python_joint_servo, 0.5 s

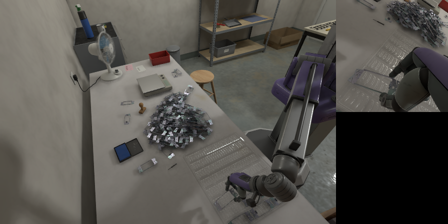R joints -41 87 273 -35 -93 121, 699 411 68, 19 11 -98, 24 -97 -6, 15, tips 15 22 122, 15 71 123, 7 34 78, -8 29 70, -18 31 62. Torso joints 554. Base. Camera 964 645 819, -12 -73 -68, -97 24 -9
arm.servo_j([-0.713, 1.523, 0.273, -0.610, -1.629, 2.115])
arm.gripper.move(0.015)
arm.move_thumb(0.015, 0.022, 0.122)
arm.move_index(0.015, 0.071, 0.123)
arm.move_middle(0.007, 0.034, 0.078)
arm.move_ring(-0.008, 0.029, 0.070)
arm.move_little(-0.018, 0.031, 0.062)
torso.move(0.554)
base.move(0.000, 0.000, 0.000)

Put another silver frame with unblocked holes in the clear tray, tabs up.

arm.servo_j([-0.789, 1.503, 0.285, -0.663, -1.682, 2.216])
arm.gripper.move(0.000)
arm.move_thumb(0.017, 0.029, 0.121)
arm.move_index(0.016, 0.064, 0.122)
arm.move_ring(-0.009, 0.029, 0.068)
arm.move_little(-0.017, 0.031, 0.064)
